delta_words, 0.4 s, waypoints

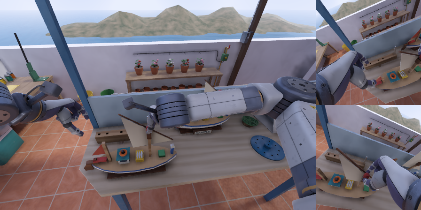R -34 370 332, -29 96 3, 4 -2 100, 7, tips 15 31 124, 15 61 125, 7 45 63, -10 43 56, -22 41 51. L -255 317 302, 31 95 7, 18 1 -98, 40, tips 15 -9 124, 15 -84 125, 6 -43 74, -10 -40 66, -21 -39 60. Base. Camera 642, 0 61 79, 100 0 0

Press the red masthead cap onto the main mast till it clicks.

R left 1 away 1 open 4t500497500i500503500m500500500r500500500l500500500 L right 0 open 1t500500500i500499500m500500500r500500500l501501500 B500500500
